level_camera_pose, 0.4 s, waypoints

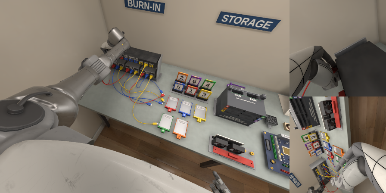R 275 547 8, -43 -32 85, 22 87 44, 9, tips 16 33 135, 16 68 135, 7 47 80, -11 44 71. L -268 588 809, 2 99 13, 94 3 -35, 0, tips 20 -58 126, 14 -83 136, 7 -49 67, -12 -47 60. Base. Head 22 55. Camera 746, 0 82 57, 100 0 0
R569637252457468585522587544009t500500500i500500500m500500500r500500500 L433647452502599513594503465000t500500500i500500500m500500500r500500500 B500500500 E500500

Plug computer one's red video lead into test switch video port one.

Rt500500499 L433647453502599514594503465000t503474481i516572459
